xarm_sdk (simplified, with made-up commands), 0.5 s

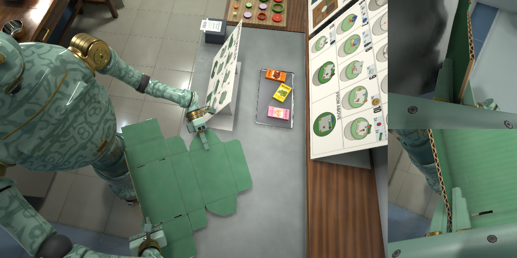R 485 -141 129, -57 35 -74, 63 77 -12, 3. L 532 218 135, 73 -58 -37, 31 -20 93, 2. Base. Camera 651 -7 975, -22 30 -93, 86 52 -4
right.set_servo_cartesian([484.7, -141.5, 129.2, -170.8, -41.0, 134.6])
right.set_gripper_position(20)
left.set_servo_cartesian([531.7, 217.9, 134.9, 111.5, 2.2, 52.6])
left.set_gripper_position(19)
base.move(0.0, 0.0, 0.0)

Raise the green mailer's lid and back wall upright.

right.set_servo_cartesian([487.0, -139.0, 112.0, -175.0, -38.6, 133.7])
right.set_gripper_position(0)
left.set_servo_cartesian([557.6, 198.8, 177.4, 108.3, -16.9, 43.8])
left.set_gripper_position(0)
base.move(0.1, 0.0, 0.0)
